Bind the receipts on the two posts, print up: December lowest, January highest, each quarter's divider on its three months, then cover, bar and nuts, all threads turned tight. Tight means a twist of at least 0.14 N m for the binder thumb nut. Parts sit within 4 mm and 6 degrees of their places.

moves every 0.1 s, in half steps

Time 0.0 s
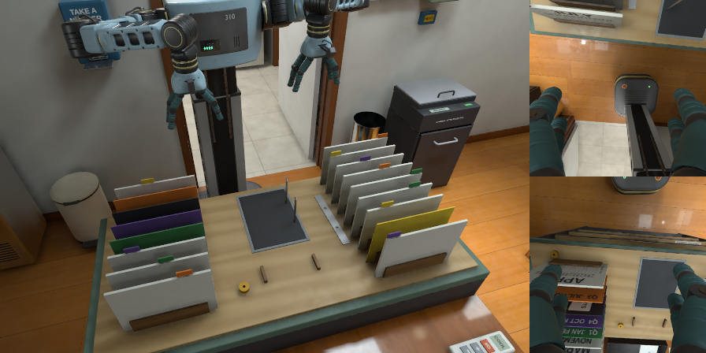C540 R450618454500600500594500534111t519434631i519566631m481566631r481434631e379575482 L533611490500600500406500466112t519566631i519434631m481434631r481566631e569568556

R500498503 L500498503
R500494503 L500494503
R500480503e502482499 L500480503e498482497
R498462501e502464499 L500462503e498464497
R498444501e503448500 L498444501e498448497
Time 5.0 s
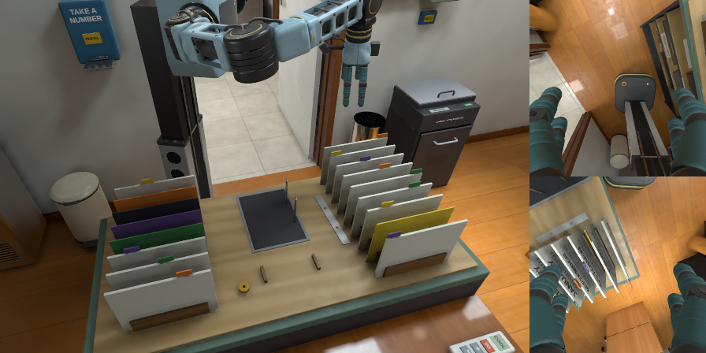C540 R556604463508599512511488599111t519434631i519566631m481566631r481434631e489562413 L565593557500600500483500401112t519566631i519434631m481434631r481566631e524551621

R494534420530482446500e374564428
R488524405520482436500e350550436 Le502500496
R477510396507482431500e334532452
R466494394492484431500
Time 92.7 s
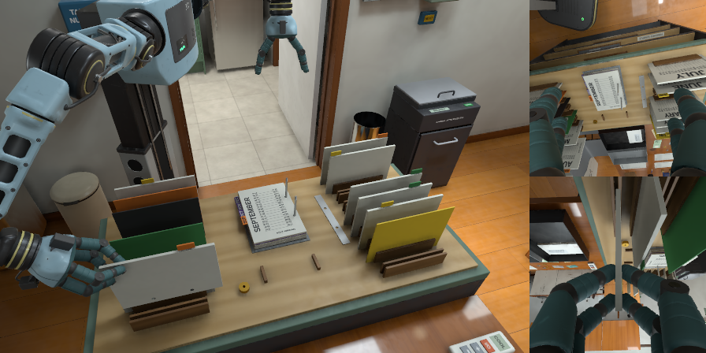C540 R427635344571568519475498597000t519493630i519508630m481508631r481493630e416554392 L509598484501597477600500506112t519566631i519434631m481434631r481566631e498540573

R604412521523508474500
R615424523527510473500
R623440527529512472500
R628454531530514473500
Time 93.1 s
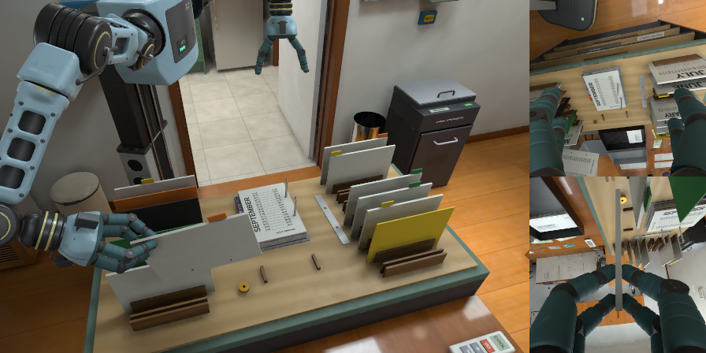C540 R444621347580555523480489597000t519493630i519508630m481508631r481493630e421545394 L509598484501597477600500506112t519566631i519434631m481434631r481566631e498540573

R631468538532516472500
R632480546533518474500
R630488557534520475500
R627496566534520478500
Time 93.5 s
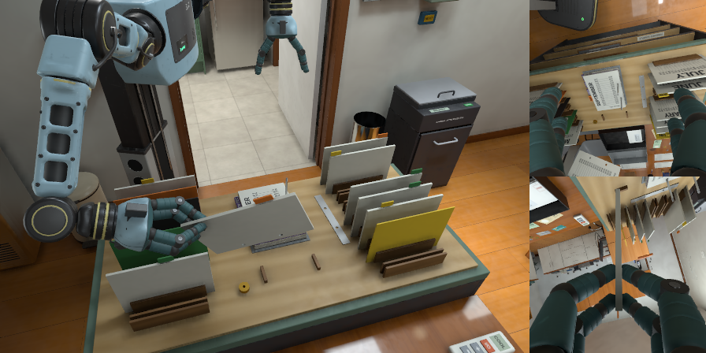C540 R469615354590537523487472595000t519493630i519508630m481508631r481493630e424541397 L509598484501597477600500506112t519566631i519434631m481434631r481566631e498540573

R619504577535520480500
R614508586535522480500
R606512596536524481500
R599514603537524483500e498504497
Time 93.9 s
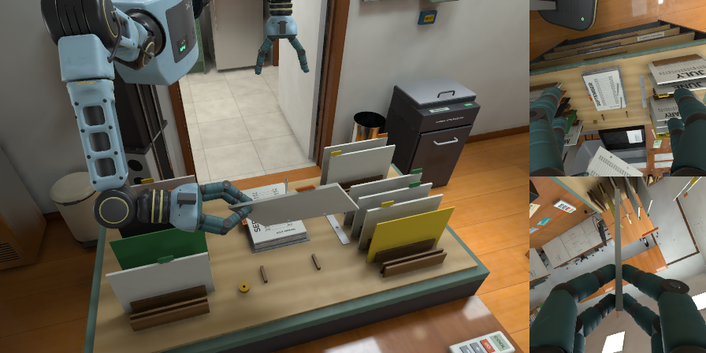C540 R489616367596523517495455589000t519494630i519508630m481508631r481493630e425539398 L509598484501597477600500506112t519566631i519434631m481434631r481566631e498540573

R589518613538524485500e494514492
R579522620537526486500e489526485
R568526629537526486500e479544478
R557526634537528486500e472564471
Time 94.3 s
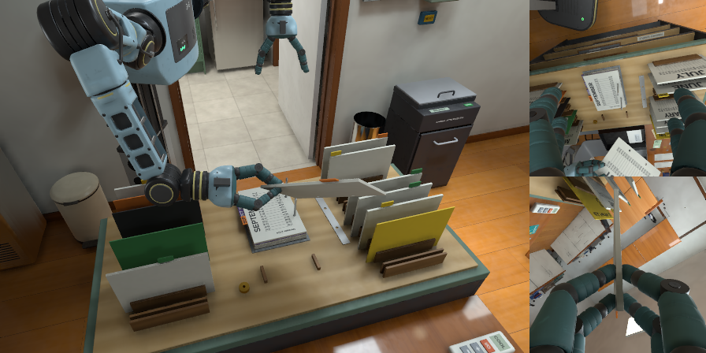C540 R503620385599512506503437578000t519494630i519508630m481508631r481493630e423542396 L509598484501597477600500506112t519566631i519434631m481434631r481566631e498540573

R544528636537528486500e465592466
R531532638538528488500t500529480i500459463m500456460
R513536638538528488500
R498536634538528488500
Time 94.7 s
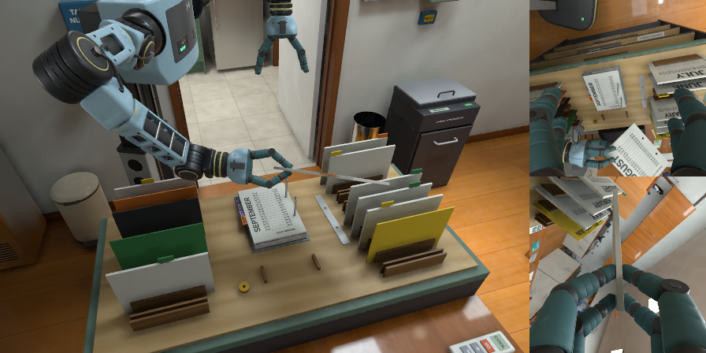C540 R509625405600506493509423564000t519494630i519508630m481508631r481493630e416560390 L509598484501597477600500506112t519566631i519434631m481434631r481566631e498540573

R481538627537528486500
R467542622536530484500
R451548614536530484500
R437554607534530483500
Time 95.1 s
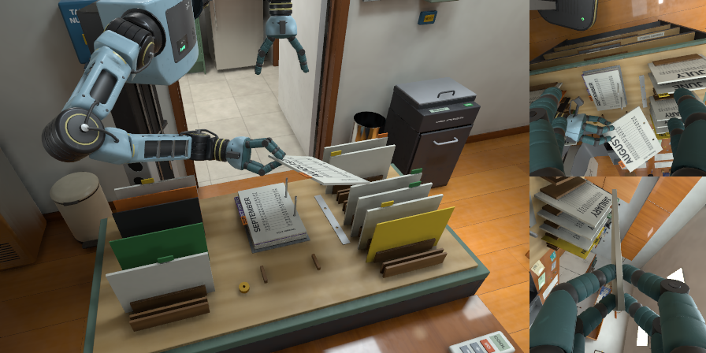C540 R506632424597502476513411544000t519494630i519508630m481508631r481493630e401596396 L509598484501597477600500506112t519566631i519434631m481434631r481566631e498540573

R421558596533530484500
R409562583532530482500
R404562565528526485500
R406558548524522485500
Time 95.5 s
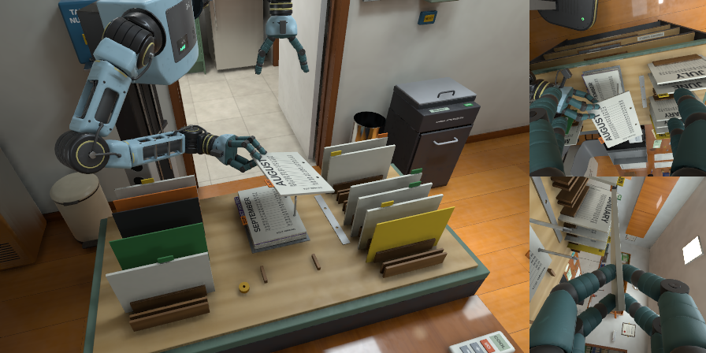C540 R493642439591500459511404524000t519494630i519508630m481508631r481493630e391615413 L509598484501597477600500506112t519566631i519434631m481434631r481566631e498540573

R432554529515516489500
R462548515508510494500
R485532506
hold
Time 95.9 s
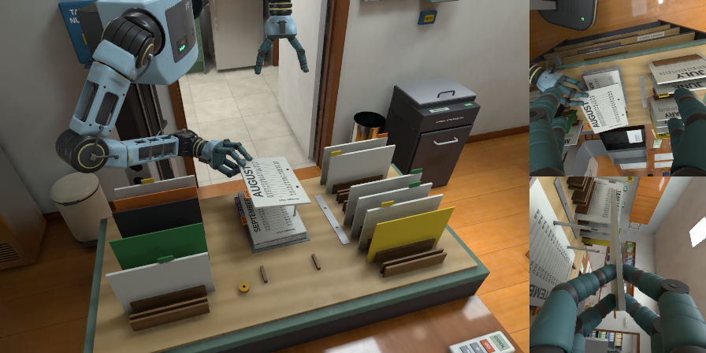C540 R482651443587499451507401514000t519494630i519508630m481508631r481493630e388619419 L509598484501597477600500506112t519566631i519434631m481434631r481566631e498540573

hold
hold
Rt499528481
R498498501499500498500
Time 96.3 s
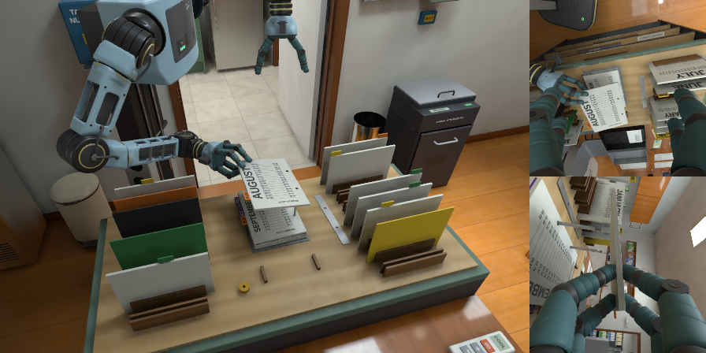C540 R482652443587500451507401514000t519494630i519508630m481508631r481493630e387619419 L509598484501597477600500506112t519566631i519434631m481434631r481566631e498540573

hold
hold
R500500503501502502500
R501502502505502504500
R501506502506502505500
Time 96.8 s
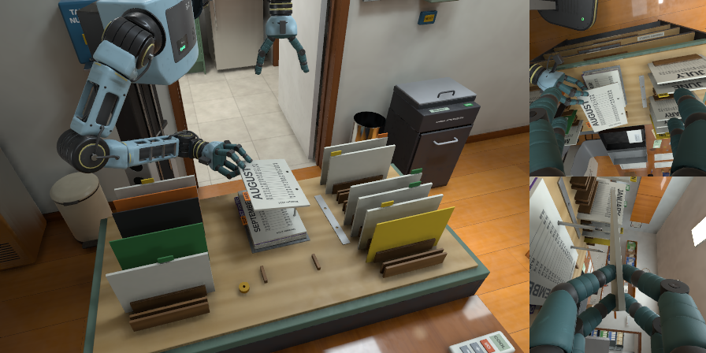C540 R482652443587500451508401513000t518494630i519508630m481508631r481493630e387620420 L509598484501597477600500506112t519566631i519434631m481434631r481566631e498540573

R498512501502502503500
R498514501
R498512501
R498510501
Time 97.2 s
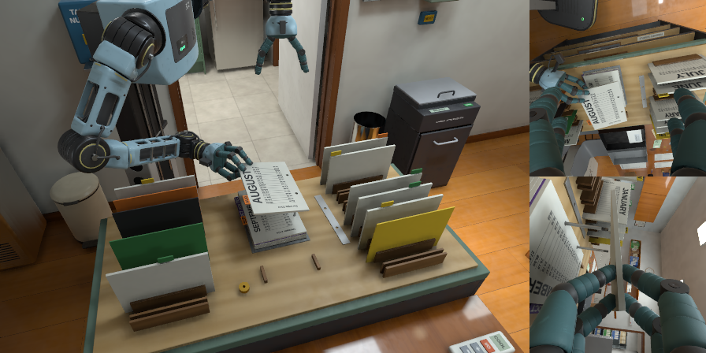C540 R482655443586503450510401511000t518494630i519508630m481508631r481493630e388620421 L509598484501597477600500506112t519566631i519434631m481434631r481566631e498540573

R498512504
R498522504
R497532502
R497542502500500500500
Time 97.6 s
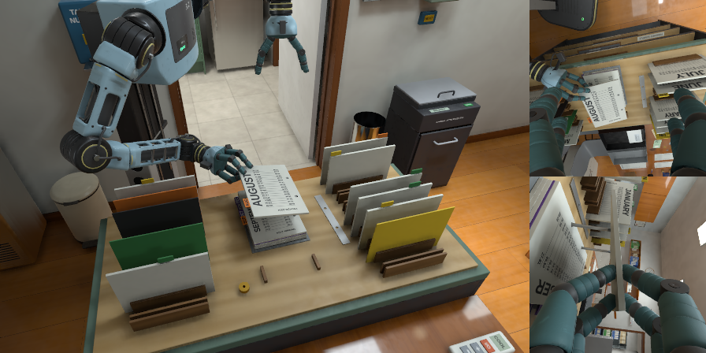C540 R482658443586503450510401512000t518494630i519508630m481508631r481493630e388621422 L509598484501597477600500506112t519566631i519434631m481434631r481566631e498540573

R497548502
R498546501
R500540503
R497526502
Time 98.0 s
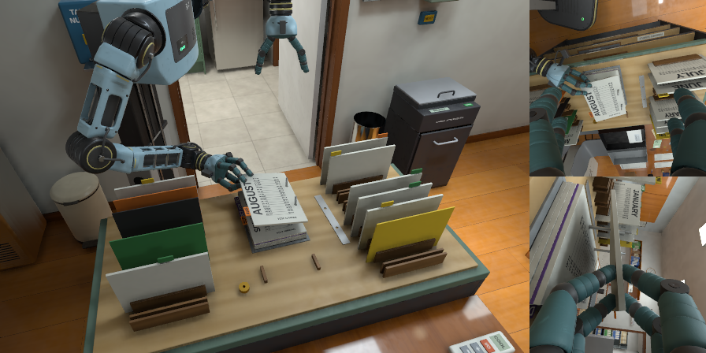C540 R482666443586503450510401511000t518494630i519508630m481508631r481493630e389624424 L509598484501597477600500506112t519566631i519434631m481434631r481566631e498540573

hold
Rt500528482i500458462
hold
hold
Rt500515492i500475484m500473483r500525485
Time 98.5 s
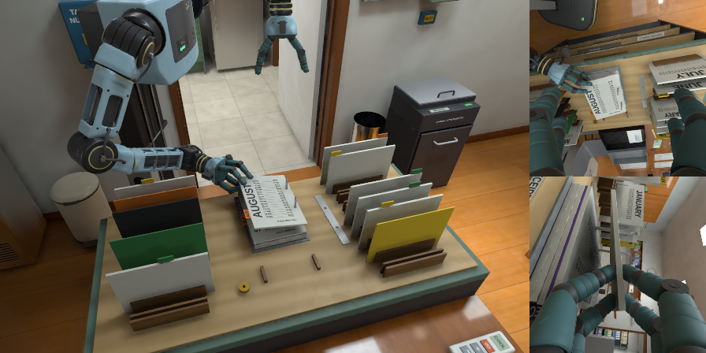C540 R482668443586503450510401511000t519493630i519508630m481508631r481493630e389624425 L509598484501597477600500506112t519566631i519434631m481434631r481566631e498540573

Rt499500500i500501500m500501500r500501500
Rt500498500i500502500m500502500r500498500
Rt500496500i500503500m500504500r500496500
Rt500492500i500505500m500507499r500493500
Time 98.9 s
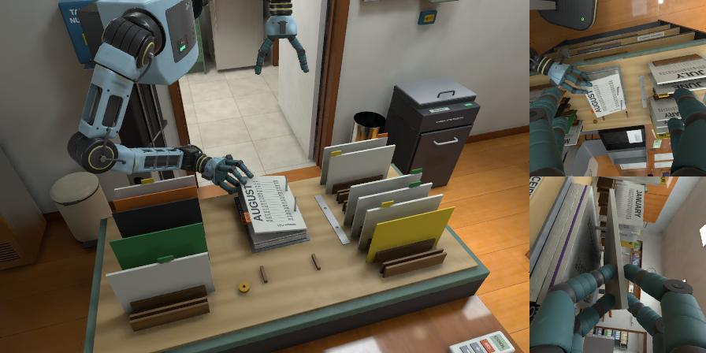C540 R482667443586503450510401511005t518490630i519512631m481511632r481489631e390624425 L509598484501597477600500506112t519566631i519434631m481434631r481566631e498540573

R500498503t500492500i500506499r500493499
Ri500504500m500504500r500493500
Rt500498501
R498498501r500497500
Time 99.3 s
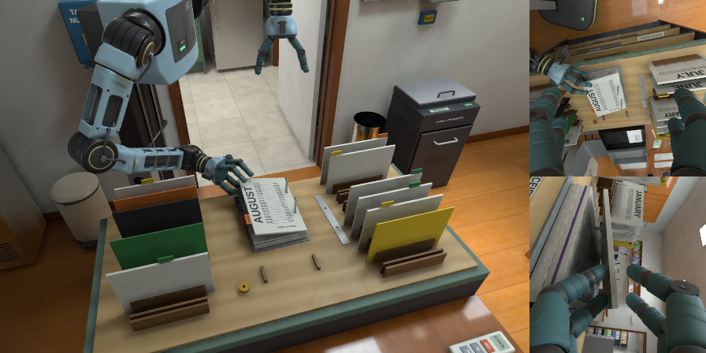C540 R482667443586503450510401511017t518483631i519517631m481517631r481481631e390625425 L509598484501597477600500506112t519566631i519434631m481434631r481566631e498540573

Rt500502499i500496499m500494498r500505498
R498496501t500507497i500489496m500487495r500514495
R498494501t500509496i500485494m500484493r500517494
R487494507t500506498i500490496m500490496r500513496
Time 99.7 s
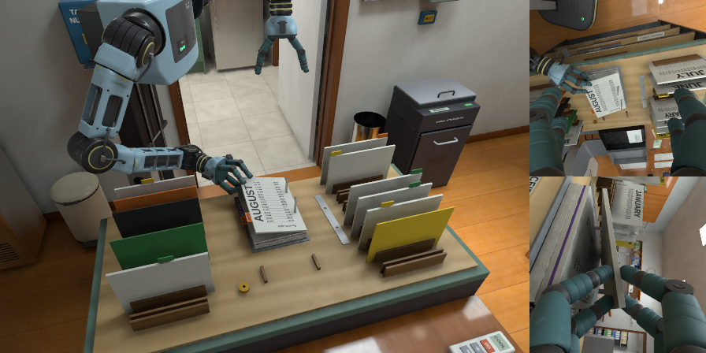C540 R482667443586503450510401511003t518489629i519508628m481508628r481489628e390624425 L509598484501597477600500506112t519566631i519434631m481434631r481566631e498540573

R468496513t500502500i500497500m500496499r500506499
R448498523t500500501i500501501m500499500r500503500
R432498529t500499501i500502501m500501501r500502500
R439492532497496502500
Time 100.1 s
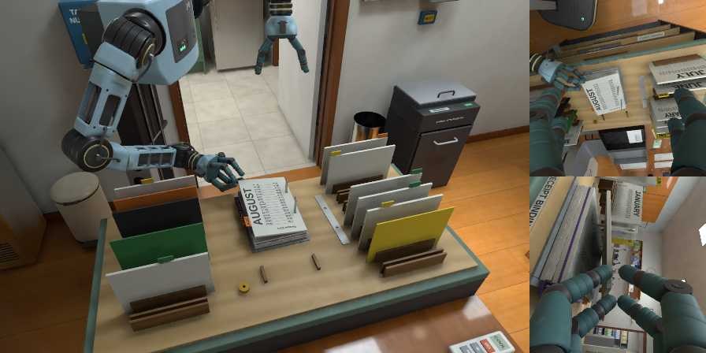C540 R474667446586503450510401511005t518488630i519509629m481507629r481491629e386623425 L509598484501597477600500506112t519566631i519434631m481434631r481566631e498540573

R464484536490490507500t500495501i500508502m500510502r500493502
R492476540482482513500m500509502
R514468544474476516500t500496501i500506502
R528466546471470518500
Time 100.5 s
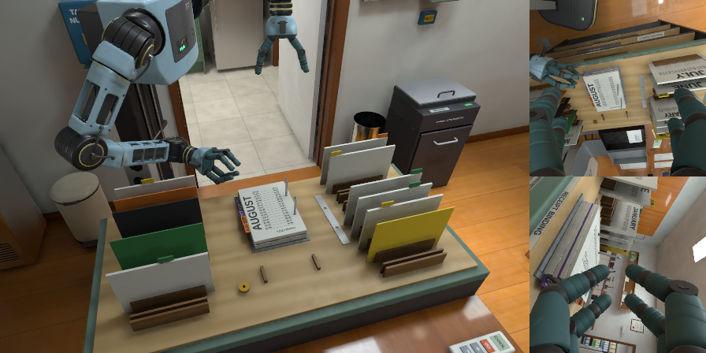C540 R473663453591505458516404522016t518483631i519516631m481516631r481485631e384621424 L509598484501597477600500506112t519566631i519434631m481434631r481566631e498540573

R538464546470468519500
R547466545468468521500
R555468542467468519500e527494473
R560470536467468519500
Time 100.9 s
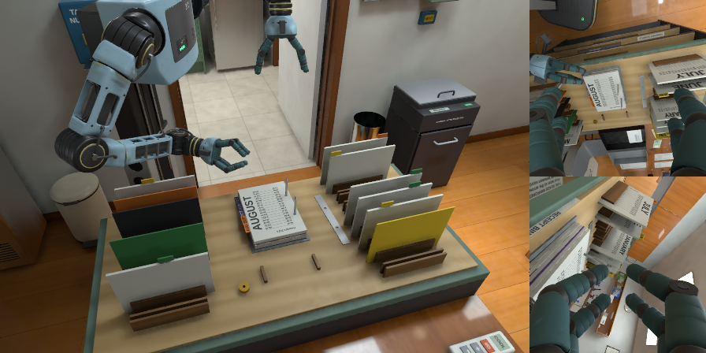C540 R481658461596510474521412543017t518483631i519517631m481516631r481484631e387619420 L509598484501597477600500506112t519566631i519434631m481434631r481566631e498540573

R565472532467468519500
R568474525468470521500
R570476521468470521500
R572478517468470521500
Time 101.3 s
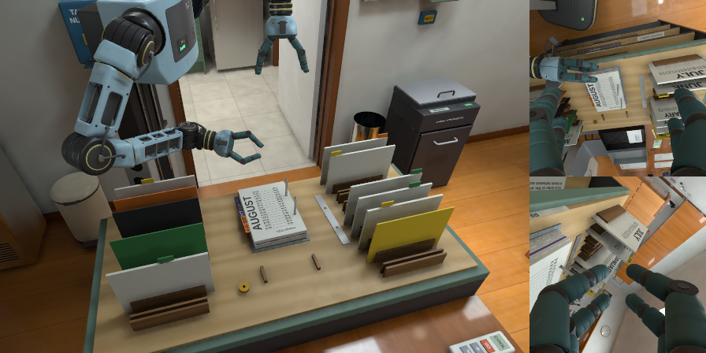C540 R491654464598517486522422559017t518483631i519517631m481516631r481484631e392619416 L509598484501597477600500506112t519566631i519434631m481434631r481566631e498540573

R573480512467468519500
R575480508467468519500
R574480503467468519500
R573482499465468520500
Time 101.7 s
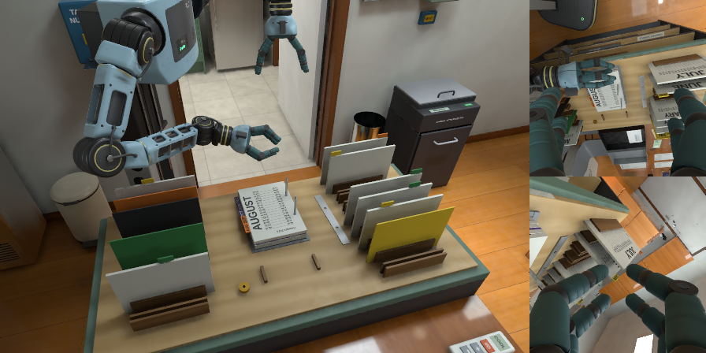C540 R505651466596527501516440578017t518483631i519517631m481516631r481484631e400619412 L509598484501597477600500506112t519566631i519434631m481434631r481566631e498540573

R570484494465468520500
R569486490465470520500
R567486486468470521500
R564488486468470521500
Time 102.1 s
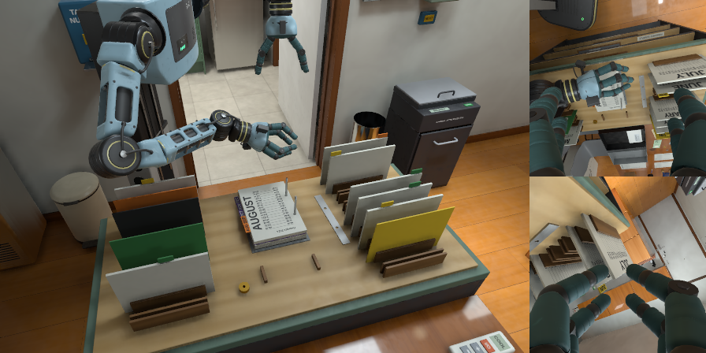C540 R516650465592537510509456589017t518483631i519517631m481516631r481484631e412615406 L509598484501597477600500506112t519566631i519434631m481434631r481566631e498540573

R562488483466470522500
R559488482466470522500
R556488482466470522500
R553490484466470522500
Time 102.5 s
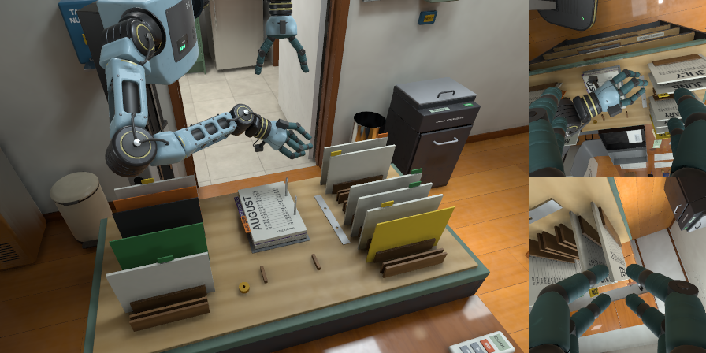C540 R527648462584552517495476597017t518483631i519517631m481516631r481484631e425608401 L509598484501597477600500506112t519566631i519434631m481434631r481566631e498540573

R551492488466470522500
R549492492466472522500
R546492496469472522500
R538492502472476520500
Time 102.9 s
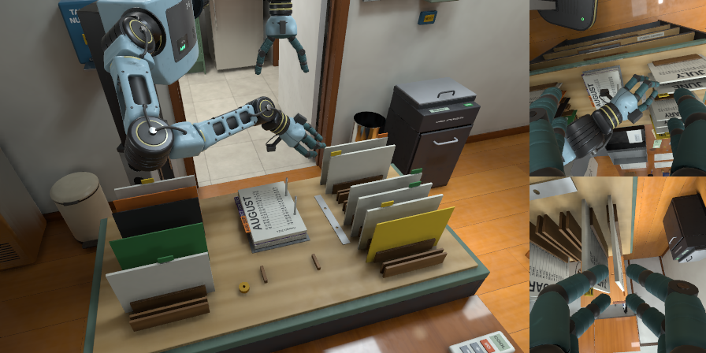C540 R535647460574565519481493598017t518483631i519517631m481516631r481484631e436602400 L509598484501597477600500506112t519566631i519434631m481434631r481566631e498540573

R528494505479482515500
R516496506485488511500
R508498504
hold
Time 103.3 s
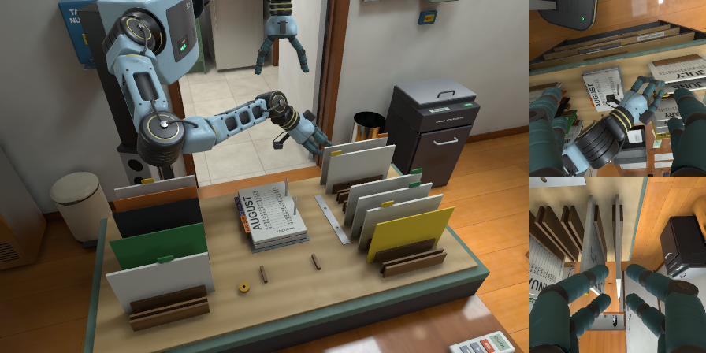C540 R539647460568571518474500597017t518483631i519517631m481516631r481484631e442600402 L509598484501597477600500506112t519566631i519434631m481434631r481566631e498540573

hold
hold
R508508504
R517518507
R527528510
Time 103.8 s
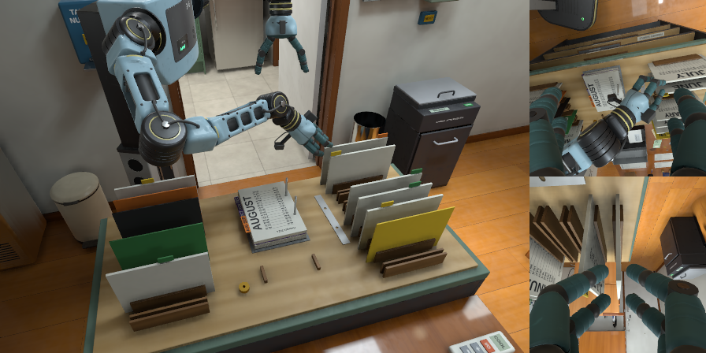C540 R540648461568571518474500597017t518483631i519517631m481516631r481484631e443601403 L509598484501597477600500506112t519566631i519434631m481434631r481566631e498540573

R531532512
R527530510
R521524509
R512514506
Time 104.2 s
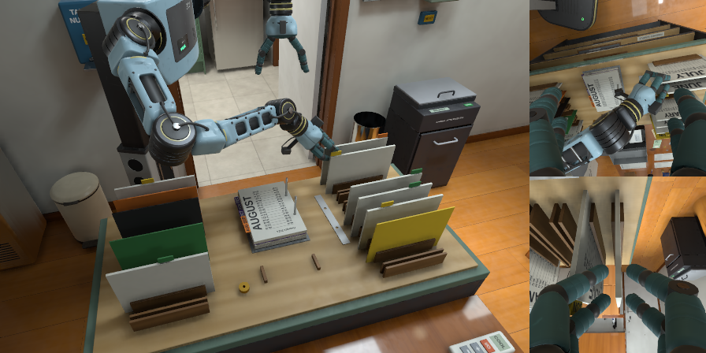C540 R545654462568571519474499597017t518483631i519517631m481516631r481484631e447604406 L509598484501597477600500506112t519566631i519434631m481434631r481566631e498540573

hold
R500500503
Rt500504500i500495500m500496500r500504500
hold
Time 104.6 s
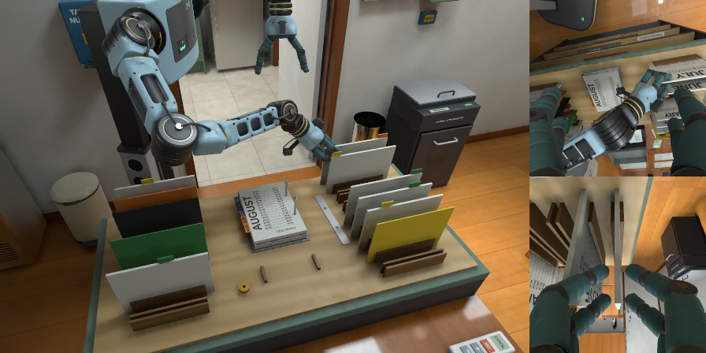C540 R546655463568571518474500597016t518484631i519516631m481516631r481484631e447604407 L509598484501597477600500506112t519566631i519434631m481434631r481566631e498540573

Rt500504500i500495500m500496500r500504500
Rt500504500i500495500m500496500r500504500
Rt500504500i500495500m500496500r500504500
Rt500504500i500495500m500496500r500504500
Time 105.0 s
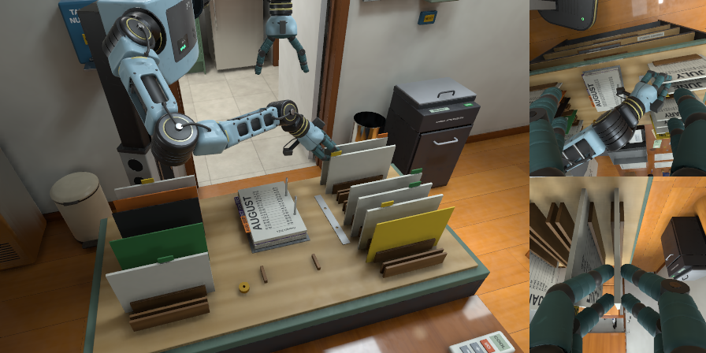C540 R546655462568571518474500597004t518489631i519510631m481511631r481489631e447604407 L509598484501597477600500506112t519566631i519434631m481434631r481566631e498540573

Rt500504500i500499500m500496500r500504500
Rt500501500i500498499m500499500r500501500
Rt500512494i500480490m500482491r500519491
Rt500523486i500464474m500466476r500534476
R498496501t500530478i500456461m500458463r500542462
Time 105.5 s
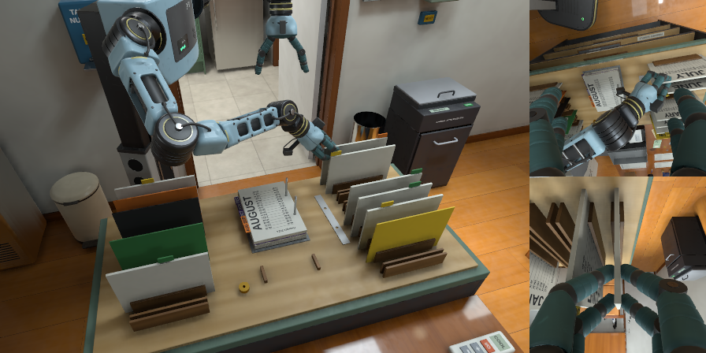C540 R546655462568571518474500597000t518492630i519508631m481508630r481492631e447604407 L509598484501597477600500506112t519566631i519434631m481434631r481566631e498540573

R498480501t500529479r500541463
R498458501t500528480i500458462r500540464
R500428503
R496402501
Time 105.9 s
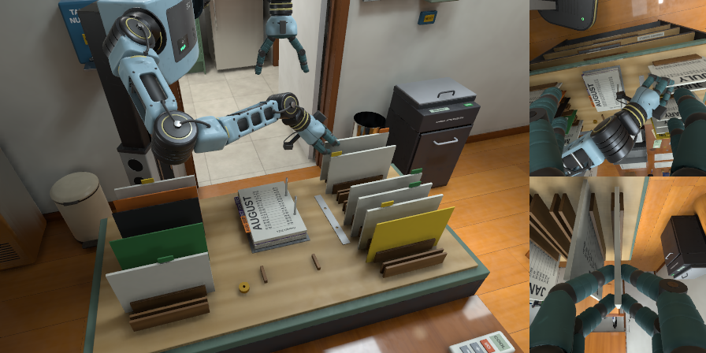C540 R546649462568571518475499597000t518493630i519508631m481508630r481493630e448603406 L509598484501597477600500506112t519566631i519434631m481434631r481566631e498540573

R480388497503500493500
R463382490511502487500
R450386479519508479500
R446396470525512472500
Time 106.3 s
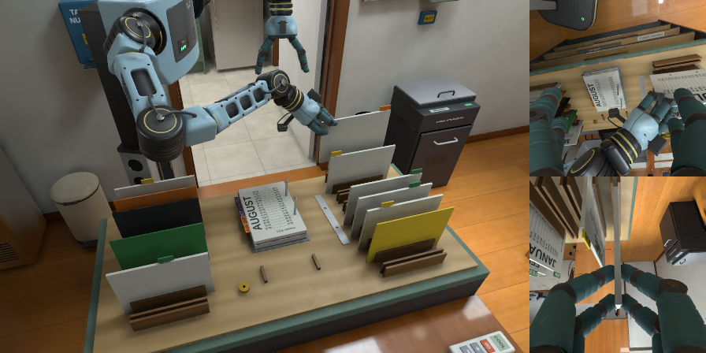C540 R542631461572567520476496597000t518493630i519507631m481508630r481493630e443596400 L509598484501597477600500506112t519566631i519434631m481434631r481566631e498540573

R450418465529516469500
R459438463531518468500
R466460463534520468500
R473474465534520468500
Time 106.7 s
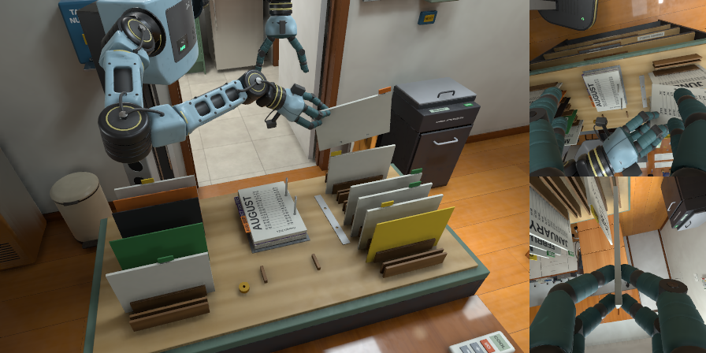C540 R534618453586547522486481597000t518493629i519507631m481508630r481493630e429591394 L509598484501597477600500506112t519566631i519434631m481434631r481566631e498540573

R472488468532522469500
R473496470532522469500e445496493
R472504471533522471500e453506500
R471508474533522471500
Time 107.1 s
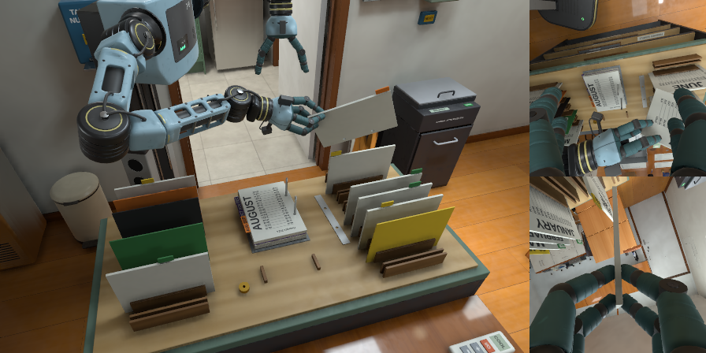C540 R531618447594528518493464593000t518493629i519508631m481508630r481493630e419590392 L509598484501597477600500506112t519566631i519434631m481434631r481566631e498540573

R469512478533522471500
R468516479535524473500
R464518481535526473500t500527482i500458463
R461522484536526474500
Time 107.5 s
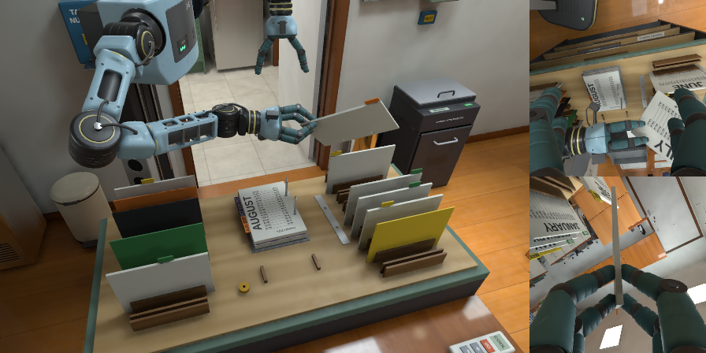C540 R526620443599512508499447585000t518493629i519508631m481508630r481493630e412595394 L509598484501597477600500506112t519566631i519434631m481434631r481566631e498540573

R458526486534526475500
R455528488535526477500e463554531
R451530491535526477500e464554536
R448532496536526479500e464552539
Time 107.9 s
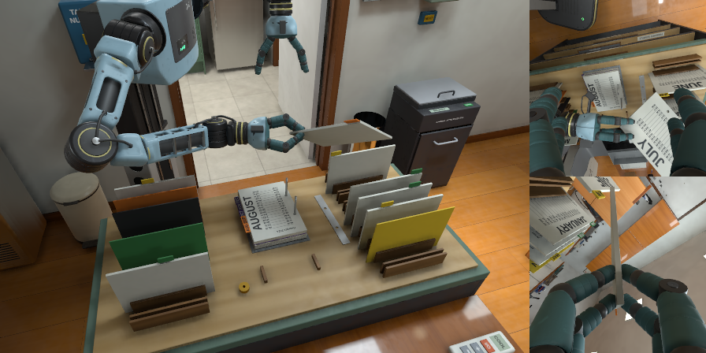C540 R518625440600499494503431572000t518493629i519508631m481508630r481493630e406603399 L509598484501597477600500506112t519566631i519434631m481434631r481566631e498540573

R443536499536526479500e462552542
R437538501536528481500
R432540505537528483500
R429542507538528485500
